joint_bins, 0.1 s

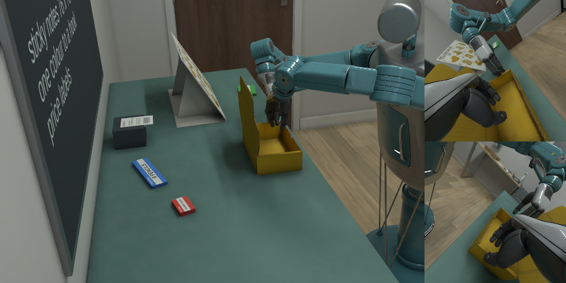R joints 88 32 -47 94 96 -92 -31, 544 -113 918, 0 0 -100, 2 100 0, 25, tips 15 27 125, 21 66 125, 4 67 125. L joints 135 25 -112 85 -47 53 151, 572 36 946, -3 3 -100, -24 97 4, 25, tips 15 -27 124, 21 -67 125, 4 -67 126. Torso joints 140. Base. Camera 940 1329 1582, -11 -88 -46, -99 15 -6

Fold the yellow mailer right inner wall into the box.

130 126 128 121 128 127 124 65 128 128 128 128 128 128 128 128 128 125 132 130 127 129 131 120 67 128 128 128 128 128 128 128 128 128 128 128 128 128
